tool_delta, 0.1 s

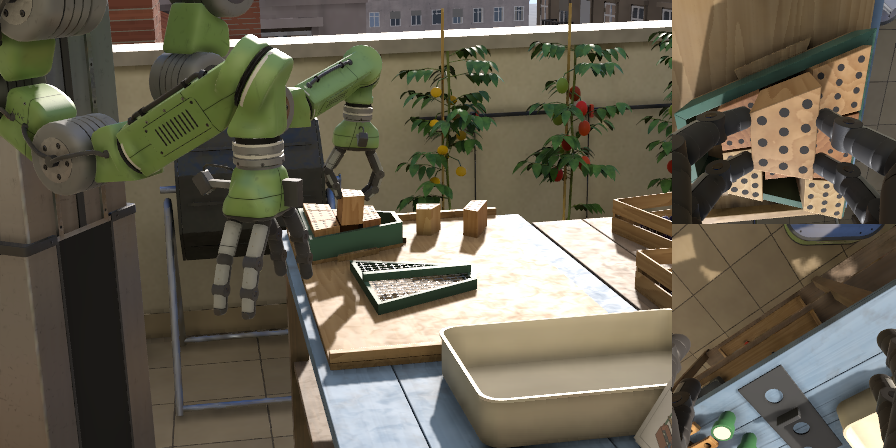R -98 384 1110, 0 100 0, 42 0 91, 126, tips 18 -74 147, 18 74 147, -18 74 147, -18 -74 147. L 17 475 1946, -10 99 -2, -99 -11 -12, 41, tips 18 28 146, 18 -29 146, -18 -29 146, -18 29 146. Base. Camera 613, -1 27 96, 100 3 0

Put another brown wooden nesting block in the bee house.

R500500500500500500500 L500506503510500500485t500482494i500525492m500524493r500475492 B500500500
